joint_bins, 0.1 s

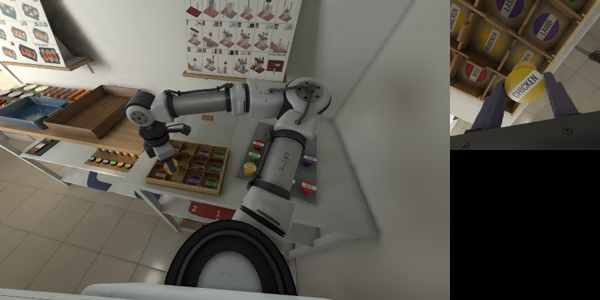R joints 31 109 -82 126 110 -85 148, 544 217 103, 0 0 -100, -79 -61 0, 48. Torso joints 607. Base. Camera 248 5 535, 65 4 -76, 6 -100 0

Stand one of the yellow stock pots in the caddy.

128 127 126 129 126 129 128 105 128 128 128 128
